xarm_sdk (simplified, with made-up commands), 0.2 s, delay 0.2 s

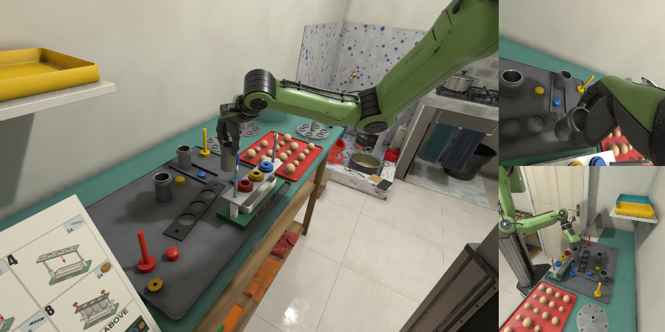R 452 -433 179, 0 -3 -100, 46 -89 2, 46, tips 16 14 124, 24 75 125, 6 76 125, -10 42 56. Base. Camera 442 227 545, -7 -84 -55, -100 3 7
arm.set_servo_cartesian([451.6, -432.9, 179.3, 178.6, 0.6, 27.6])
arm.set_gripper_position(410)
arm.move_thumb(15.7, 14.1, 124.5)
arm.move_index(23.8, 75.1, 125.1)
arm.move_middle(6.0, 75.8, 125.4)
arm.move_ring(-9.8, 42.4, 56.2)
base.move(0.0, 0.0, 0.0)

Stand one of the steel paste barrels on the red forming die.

arm.set_servo_cartesian([409.3, -367.2, 208.1, 179.6, 0.1, 34.5])
arm.set_gripper_position(281)
arm.move_thumb(16.3, 33.5, 121.4)
arm.move_index(22.8, 67.0, 123.6)
arm.move_middle(5.9, 66.1, 123.1)
arm.move_ring(-10.8, 43.4, 55.2)
base.move(0.2, 0.0, 0.0)
